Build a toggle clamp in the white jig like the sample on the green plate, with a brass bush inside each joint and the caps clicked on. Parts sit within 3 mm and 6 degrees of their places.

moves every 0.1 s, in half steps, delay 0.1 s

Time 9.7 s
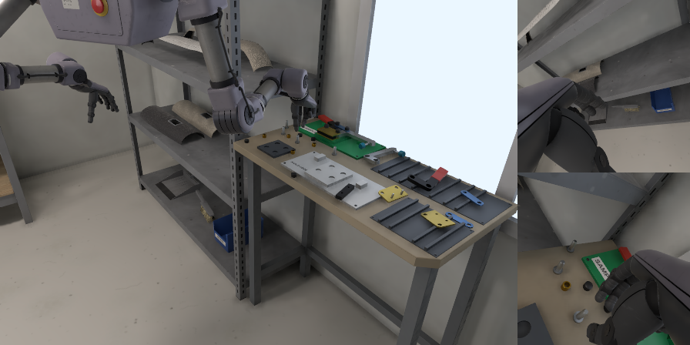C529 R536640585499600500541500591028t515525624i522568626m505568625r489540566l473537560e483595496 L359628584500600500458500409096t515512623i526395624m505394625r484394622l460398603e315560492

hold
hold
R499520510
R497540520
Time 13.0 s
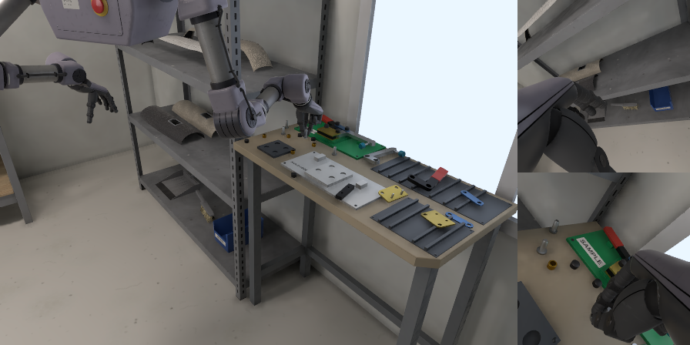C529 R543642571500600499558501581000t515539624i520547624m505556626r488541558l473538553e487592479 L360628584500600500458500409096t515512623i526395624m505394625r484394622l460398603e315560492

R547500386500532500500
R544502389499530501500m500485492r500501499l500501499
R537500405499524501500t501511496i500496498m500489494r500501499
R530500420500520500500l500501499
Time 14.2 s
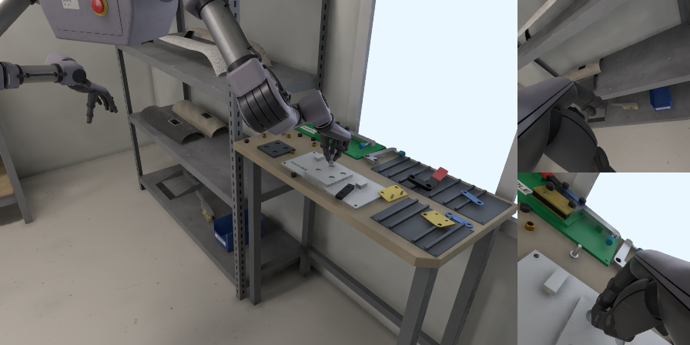C529 R557645534499600500582501558000t515539624i520546624m505555626r488543556l472540550e502572450 L360628584500600500458500409096t515512623i526395624m505394625r484394622l460398603e315560492

hold
R503504503499500504500
R504506504499502510500
R506508506500502511500
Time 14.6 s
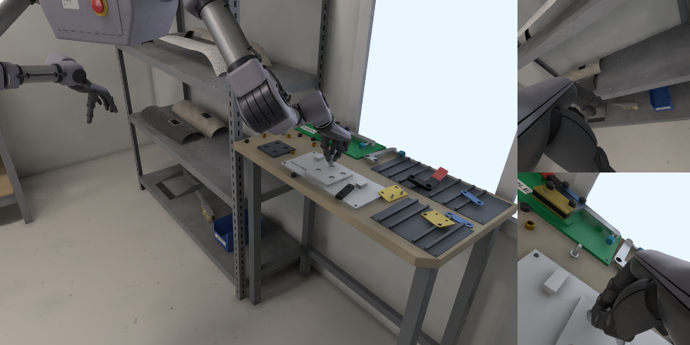C529 R557646534498600499582502558000t515539624i520546624m505555626r488543556l472540550e502572450 L360628584500600500458500409096t515512623i526395624m505394625r484394622l460398603e315560492

R506510506500500511500
R503510503500500508500
R501510501
R503508500
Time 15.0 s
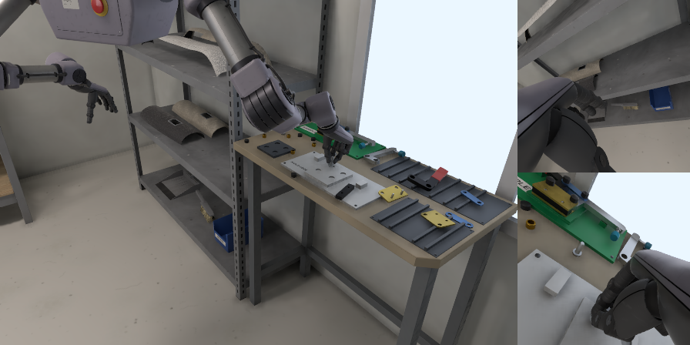C529 R558648535490600499581509557000t515539624i520546624m505555626r488543556l472540550e504573452 L360628584500600500458500409096t515512623i526395624m505394625r484394622l460398603e315560492

R503504503
R504502504t501510496i500498499m500491495
R504504504501500499500t501511496m500490495
R500504500506500494500t501512496i500498499
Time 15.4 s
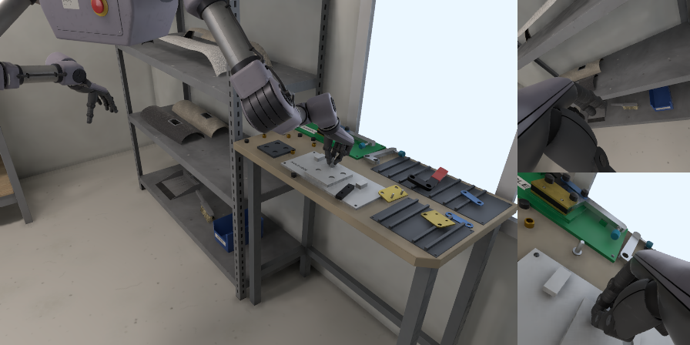C529 R559649535490599499582509557000t515539624i520546623m505555625r488543556l472540550e503574454 L360628584500600500458500409096t515512623i526395624m505394625r484394622l460398603e315560492

R494504497508500489500i500498499
R493504496508500486500t501514495i500497499m500489495
R493502496510500487500t501512496i500498499m500490495
Rt501515494i500497498m500489494
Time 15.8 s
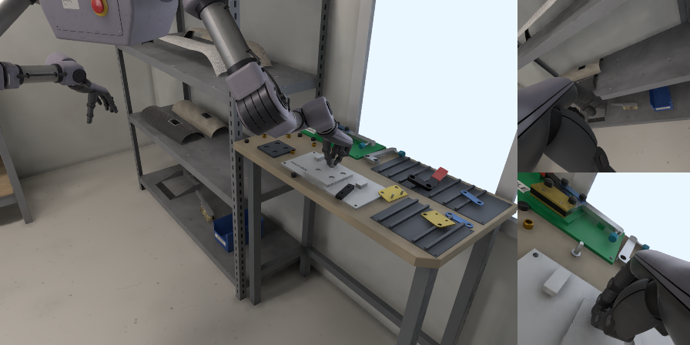C529 R558649535497600504582501557000t515539624i520546623m505555625r488543556l472540550e500575452 L360628584500600500458500409096t515512623i526395624m505394625r484394622l460398603e315560492

R499502499503500497500t501517494i500496498m500488494
Rt501512496i500498499m500489495
hold
Rt501511496m500491495
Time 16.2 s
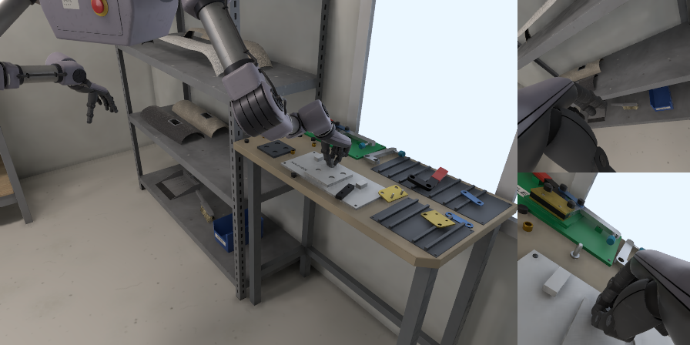C529 R558649535500600507582496557000t515539624i520546623m505555626r488543556l472540550e499575451 L360628584500600500458500409096t515512623i526395624m505394625r484394622l460398603e315560492

Rt500504499i500499500m500497499
Rt499500500i500501500m500501500
Rt500499500
Ri500502500
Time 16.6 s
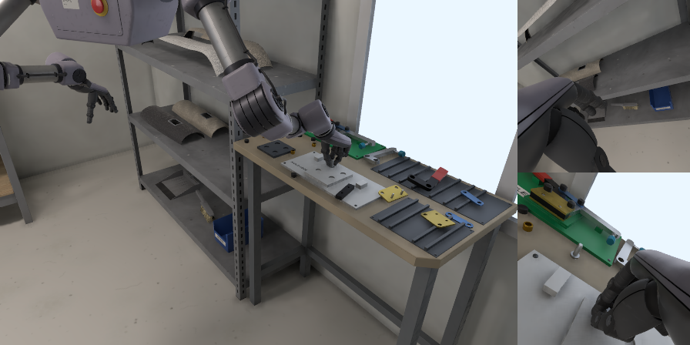C529 R558649535500600507582496557000t515538624i520546623m505556626r488543556l472540550e499575451 L360628584500600500458500409096t515512623i526395624m505394625r484394622l460398603e315560492

Rt501499499i500502500m500500499
Rt500498499i500504500m500502499
Rt500495500i501511501m500506499r500499502l500499502
Rt500492501i502517502m500509500r500498506l501498505
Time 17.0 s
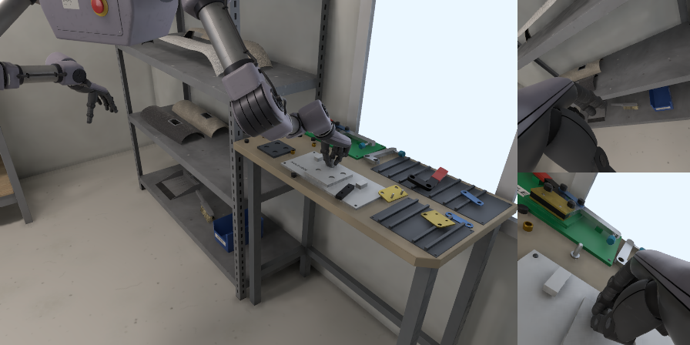C529 R558650535500600507582496557003t515535624i521548623m505558625r488543556l472540550e499575451 L360628584500600500458500409096t515512623i526395624m505394625r484394622l460398603e315560492

Rt500491501i501516502m500508500r500498508l501498506
Rt500495500l500499505
Rr500500504l500500504
R500498500
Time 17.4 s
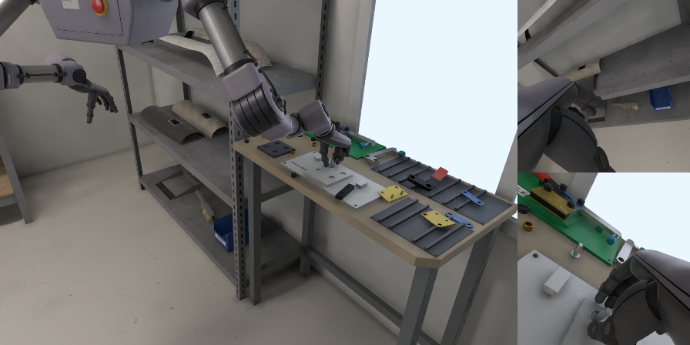C529 R558650535500600507582496557025t515527625i522566625m505567625r489540563l473538557e499575451 L360628584500600500458500409096t515512623i526395624m505394625r484394622l460398603e315560492

R500482500r500500502
R500464503
R503460514
R506466528497500500500
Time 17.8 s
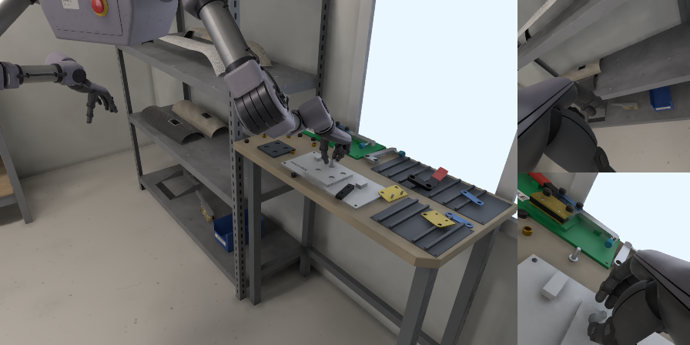C529 R558646535500600507582496557026t515527624i522567625m505568625r489540566l473538559e501572449 L360628584500600500458500409096t515512623i526395624m505394625r484394622l460398603e315560492

R511476552494500500500
R518484571493500501500
R519490580493500501500
R518494576494500500500
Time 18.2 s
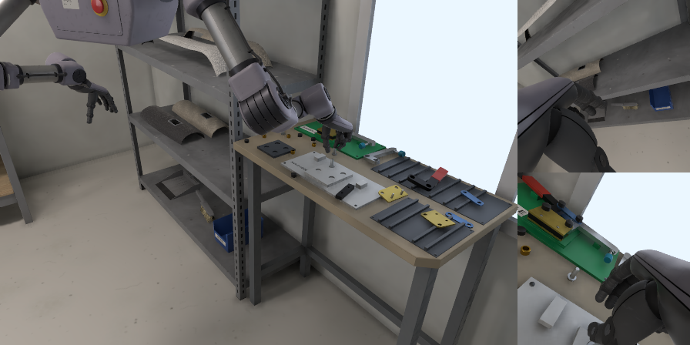C529 R561640547499600503582499557026t515527624i522567625m505568625r489540566l473538559e502580462 L360628584500600500458500409096t515512623i526395624m505394625r484394622l460398603e315560492

R513498561496500499500
R509500545496500499500
R506500525
hold
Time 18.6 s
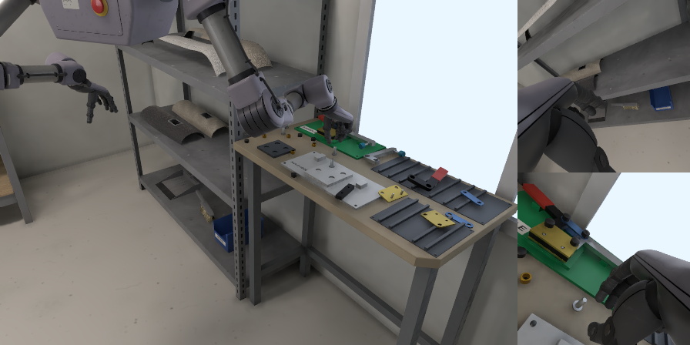C529 R564640558500600500582500557026t515527624i522567625m505568625r489540566l473538559e500586476 L360628584500600500458500409096t515512623i526395624m505394625r484394622l460398603e315560492

R501500499
hold
R500502503t500499500i500501500m500501500
R504512510
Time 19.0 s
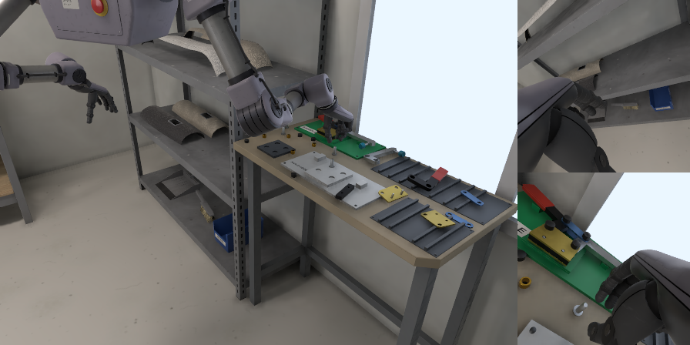C529 R564640559500600499582500557026t515527624i522567625m505568625r489540566l473538559e500586476 L360628584500600500458500409096t515512623i526395624m505394625r484394622l460398603e315560492

R509522520
R509532525501498501500
R509538523
R506540514
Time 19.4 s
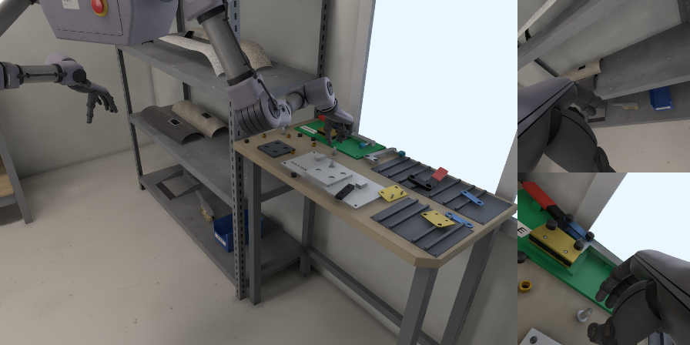C529 R566645563499600500581501558028t515526624i522568625m505569625r489540566l473538559e498589483 L360628584500600500458500409096t515512623i526395624m505394625r484394622l460398603e315560492

R503536506
R500528500
R500520497
R500510500
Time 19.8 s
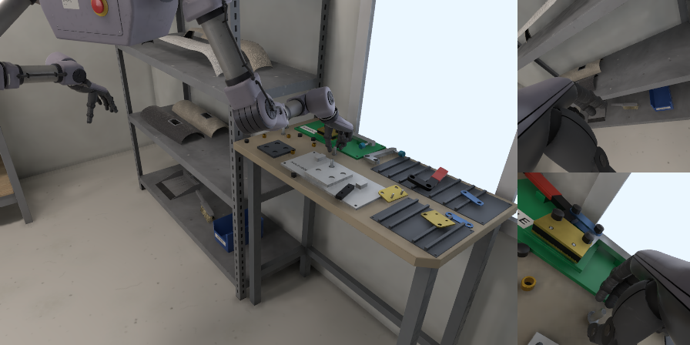C529 R566652564499600500581501558028t515526624i522568625m505569625r489540566l473538559e496590486 L360628584500600500458500409096t515512623i526395624m505394625r484394622l460398603e315560492

hold
hold
hold
Rt500503500i500498500m500497500
Rt500505500i500496500m500495500
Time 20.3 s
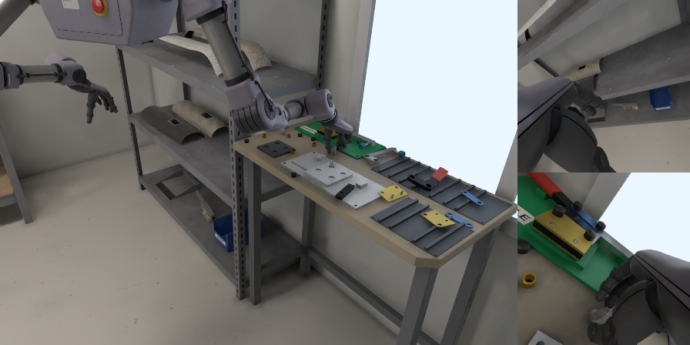C529 R566653564499600500581500558027t515526624i522568625m505568625r489540566l473538559e496590487 L360628584500600500458500409096t515512623i526395624m505394625r484394622l460398603e315560492

hold
Rt500504500i500496500m500495500
Rt500503500i500496500m500495500
Rt500503500i500496500m500495500
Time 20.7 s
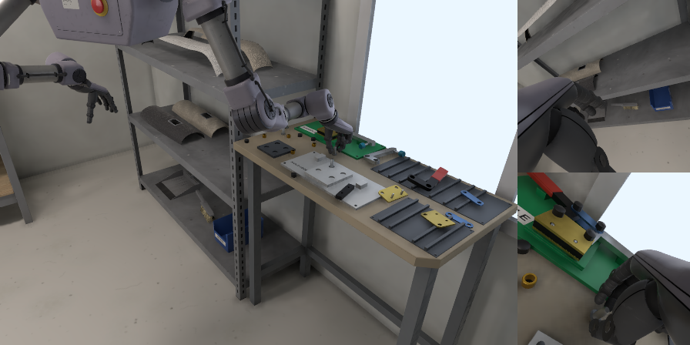C529 R566653564499600500581500558017t515531624i522563625m505562625r489540566l473538559e496590487 L360628584500600500458500409096t515512623i526395624m505394625r484394622l460398603e315560492

Rt500504500i500496500m500495500
Rt500504500i500496500m500495500
Rt500504500i500496500m500495500
Rt500504500i500496500m500495500
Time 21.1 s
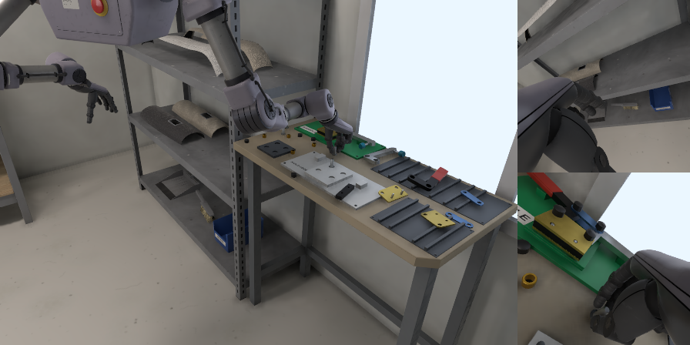C529 R566653564499600500581500558006t515536624i521558625m505555626r489540566l473538559e496590487 L360628584500600500458500409096t515512623i526395624m505394625r484394622l460398603e315560492

Rt500499500i500495500m500499500
Rt500499500i500495500
Rt500505499i500499500m500497499
Rt501514496i500497498m500493497r500500498l500500499
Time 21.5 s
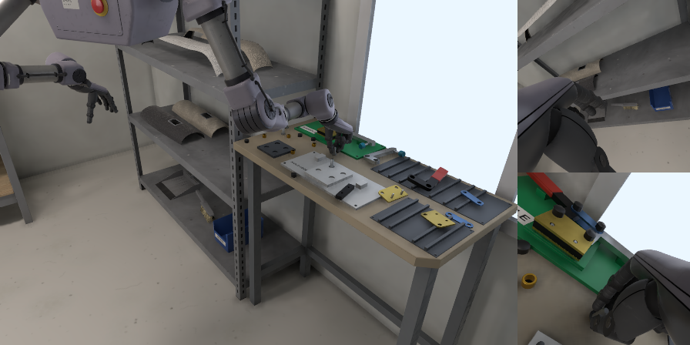C529 R566653564499600500581500558005t515535625i521554626m505554626r489540566l473538559e496590487 L360628584500600500458500409096t515512623i526395624m505394625r484394622l460398603e315560492

Rt502518494i500495497m500492496r500500497l500500497
R500502500i499493497r500500497
R500488497500506500500i499491497m500492497r500500497l500500498
R500458492500520500500t501513495m500493497r500500497l500500498
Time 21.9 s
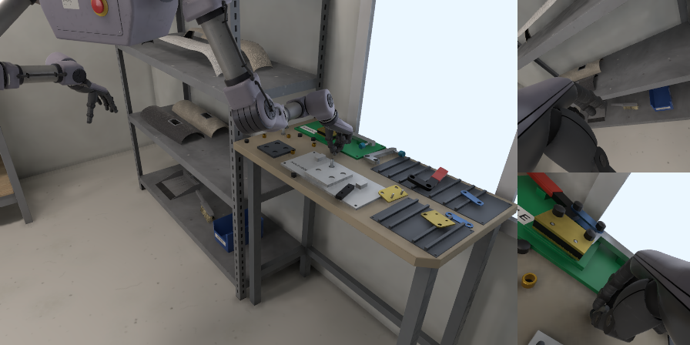C529 R566652564499600500582500557000t515539624i521556625m505552625r489540562l473538556e496590486 L360628584500600500458500409096t515512623i526395624m505394625r484394622l460398603e315560492

R500442477500534500500r500500497l500500498
R500450458500546500500t501515495i499491496m500493496r500500497l500500498
R499472438499558501500t501517494i499490496m500492496r500501497l500501498
R499488421499570501500t502519492i499489495m500491495r500501497l500501498
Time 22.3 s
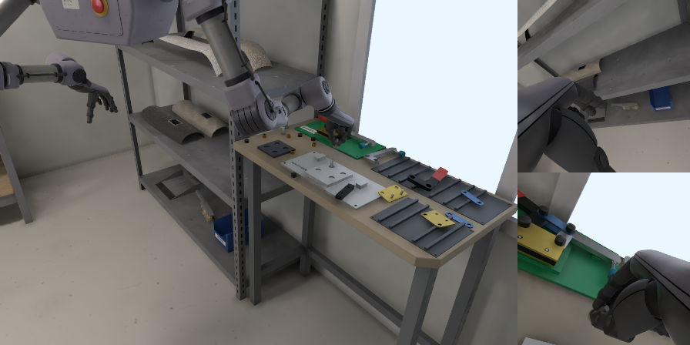C529 R566643558500600501594500534000t515539624i521555625m505552625r488541559l473538554e496589482 L360628584500600500458500409096t515512623i526395624m505394625r484394622l460398603e315560492

R499496412499578501500t502520492l500501498
R499500409499580501500r500501498
R500502411499580501500i499488495l500501499
R500502417499572501500
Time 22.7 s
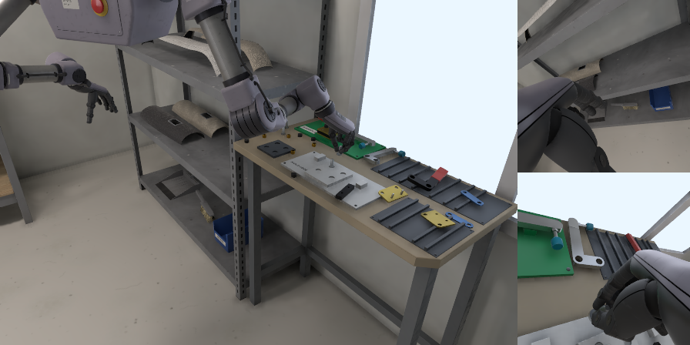C529 R566642540499600502598502479000t515540624i521555625m505552625r488542556l472539552e496588476 L360628584500600500458500409096t515512623i526395624m505394625r484394622l460398603e315560492

R499504426499558501500
R499508438499546501500
R499512452499534501500
R500516472497522500500t501517494i499489496m500492496r500501500
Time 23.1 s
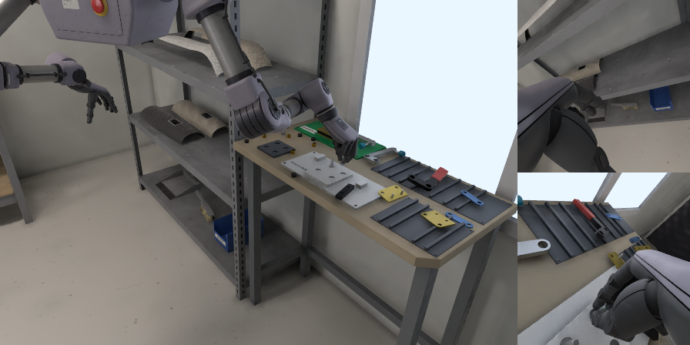C529 R566643524499600502581502441000t515540624i521555625m505552625r488542556l472540551e499585471 L360628584500600500458500409096t515512623i526395624m505394625r484394622l460398603e315560492

R500516486499512501500t501513495i499491497m500494497
hold
hold
R500500500499500499500
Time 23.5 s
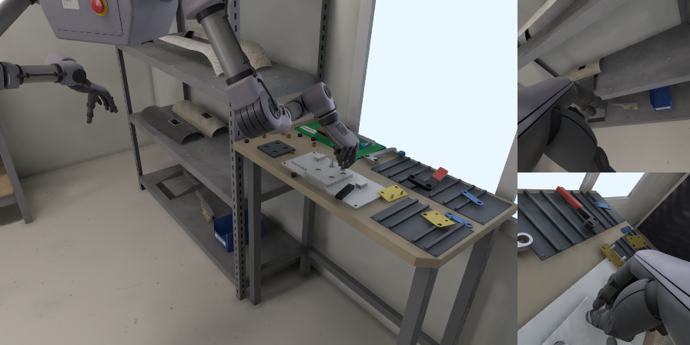C529 R565645523498600502577503437000t515539624i521556625m505552625r488543555l472540551e498586471 L360628584500600500458500409096t515512623i526395624m505394625r484394622l460398603e315560492

hold
hold
R501502499501500501500
R500506497504500504500
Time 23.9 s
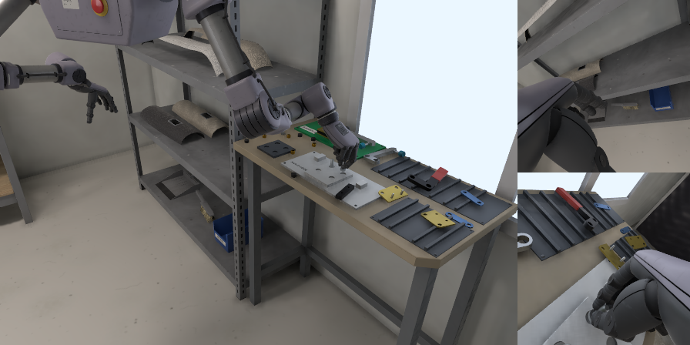C529 R565645523499600502577502437000t515539624i521556625m505552625r488543556l472540551e498586472 L360628584500600500458500409096t515512623i526395624m505394625r484394622l460398603e315560492

R500510494504500507500
R500510497503500506500
R501510499503500503500
R500510500
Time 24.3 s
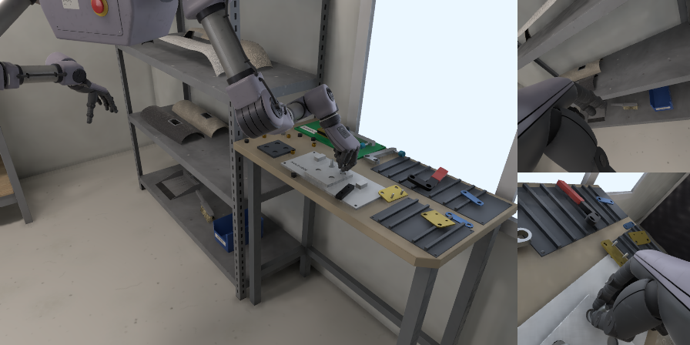C529 R565648522495600504577507437000t515539624i521556625m505552625r488543556l472540551e499585470 L360628584500600500458500409096t515512623i526395624m505394625r484394622l460398603e315560492

R503508497
R503504497
R503502497
R503504497499500499500
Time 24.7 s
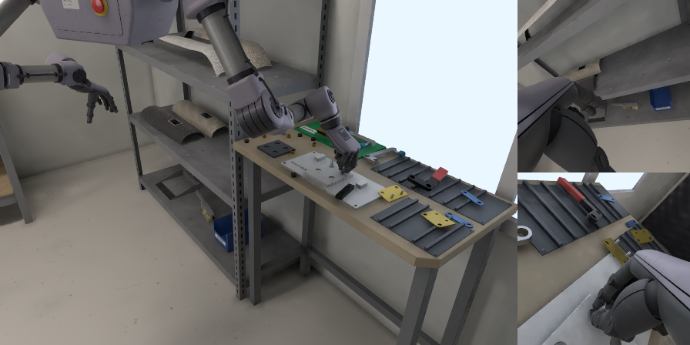C529 R566649522495600505577507437000t515539624i521556625m505552625r488543556l472540551e499585470 L360628584500600500458500409096t515512623i526395624m505394625r484394622l460398603e315560492

R500504500494500492500
R496504504490500487500
R493504504490500487500t500514495i499490496
R493502504491500489500
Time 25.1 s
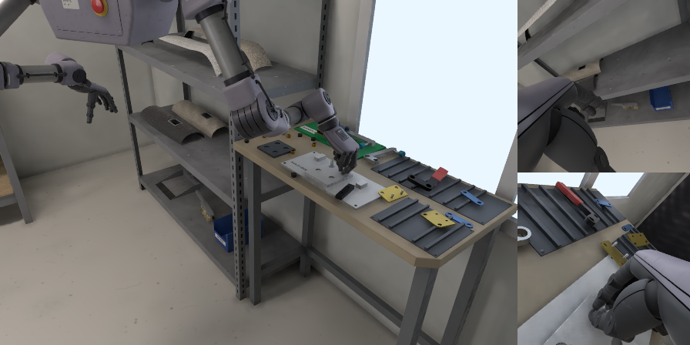C529 R566649522502600499577498437000t515539624i521555625m505552625r488543556l472540551e496588474 L360628584500600500458500409096t515512623i526395624m505394625r484394622l460398603e315560492

Rt501515494
Rt501516494i499489496
R500502500m500493497
Ri499489495
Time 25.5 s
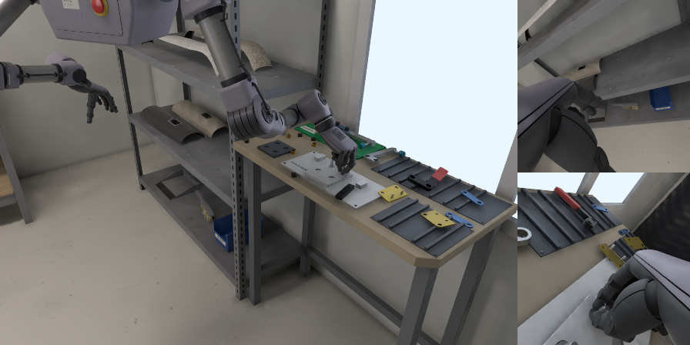C529 R565649522505600497577495437000t515539624i521555625m505552625r488543556l472540551e494589475 L360628584500600500458500409096t515512623i526395624m505394625r484394622l460398603e315560492

Rt501511496i499493497m500495498
Rt500503499i500498499m500499499
Rt500499500i500501500m500501500
hold
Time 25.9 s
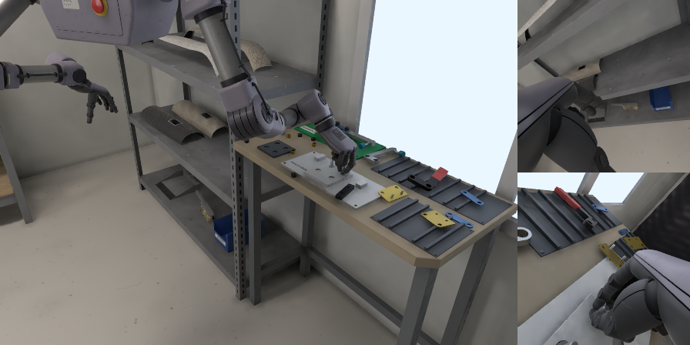C529 R565650522504600497577495437002t515538624i521556625m505553625r488543556l472540551e494589475 L360628584500600500458500409096t515512623i526395624m505394625r484394622l460398603e315560492

Rt500499500i500501500m500501500
Rm500501500
Rt500497500i500503500m500504500
Rt500493500i501507500m500512500r500498504l500499503
Rt500490500i501511499m500516499r500497506l500499504
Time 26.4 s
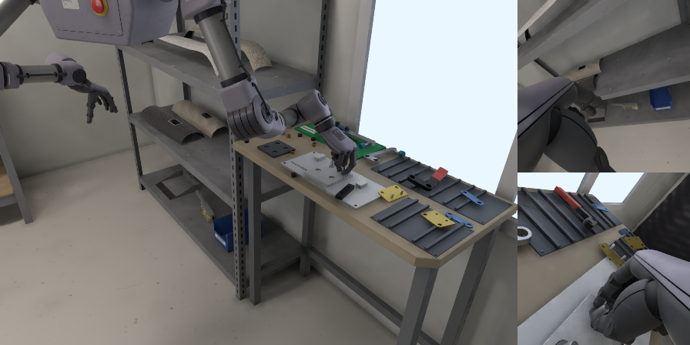C529 R565650522504600497577495437011t515534624i522561626m505558625r488543557l472540552e494589475 L360628584500600500458500409096t515512623i526395624m505394625r484394622l460398603e315560492

Ri501507500m500510500r500497507l500499505
Rm500503500r500499506l500499504
Rr500500504l500499504
R500492500
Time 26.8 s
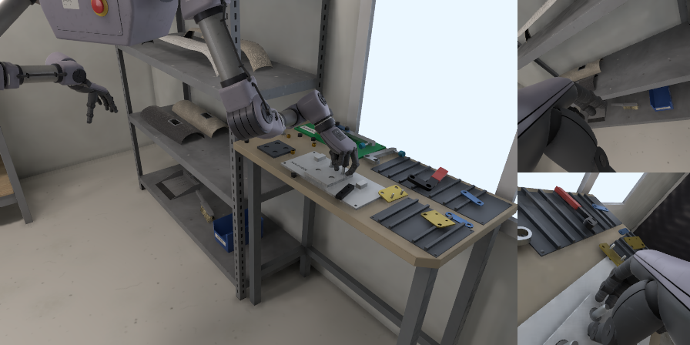C529 R565650522504600497577495437027t515527624i522568625m505568625r489540564l473538557e494589475 L360628584500600500458500409096t515512623i526395624m505394625r484394622l460398603e315560492

R500472500500498500500r500500501
R497456509500494500500
R490456530500484500500
R482468555499470501500
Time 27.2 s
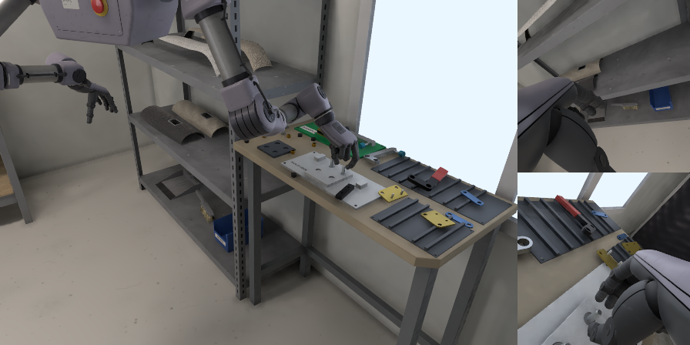C529 R565643523505600498579495439027t515526624i522568625m505568625r489540566l473538559e495588473 L360628584500600500458500409096t515512623i526395624m505394625r484394622l460398603e315560492

R471482584500454503500
R464488605501440501500
R460496615501430501500
R460500618501422501500
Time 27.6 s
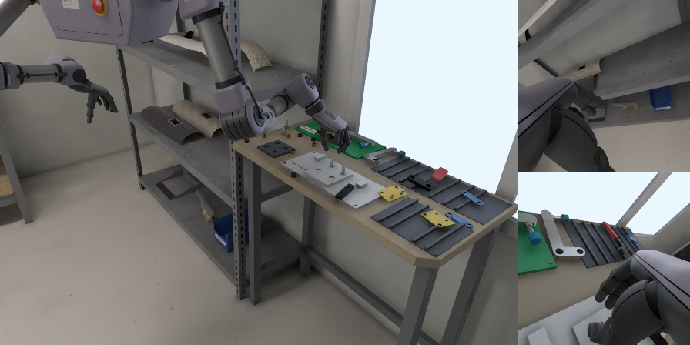C529 R557639545504600499597496478027t515526624i522568625m505568625r489540566l473538559e486593482 L360628584500600500458500409096t515512623i526395624m505394625r484394622l460398603e315560492

R462500616501420501500
R463500612501420501500
R462500611501418501500
R463500609501418504500
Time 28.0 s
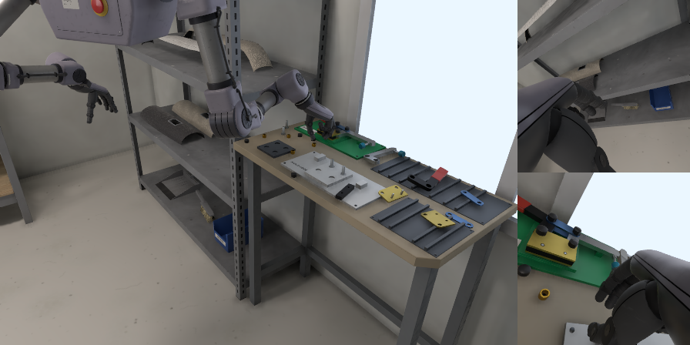C529 R550639566503600500596497528027t515526624i522568625m505568625r489540566l473538559e481595489 L360628584500600500458500409096t515512623i526395624m505394625r484394622l460398603e315560492

R463500612501418504500
R463500615500418503500
R460500618501420501500
R460500618501424501500
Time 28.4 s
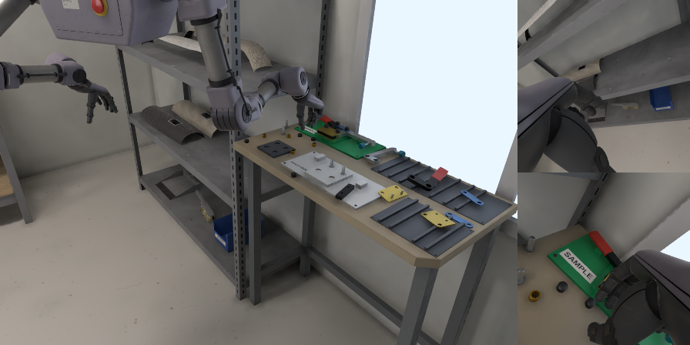C529 R541639593501600500558499582027t515526624i522568625m505568625r489540566l473538559e482595506 L360628584500600500458500409096t515512623i526395624m505394625r484394622l460398603e315560492

R462500614500434503500
R466498601500446503500
R474498575501464501500
R484500551500476500500
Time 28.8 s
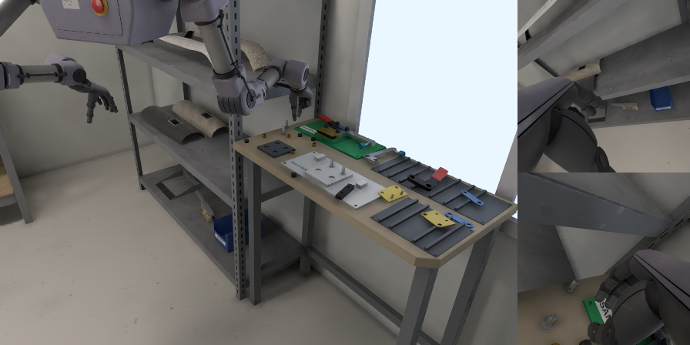C529 R535639612500600500523500597027t515526624i522568625m505568625r489540566l473538559e484592521 L360628584500600500458500409096t515512623i526395624m505394625r484394622l460398603e315560492

R490502524
hold
hold
hold
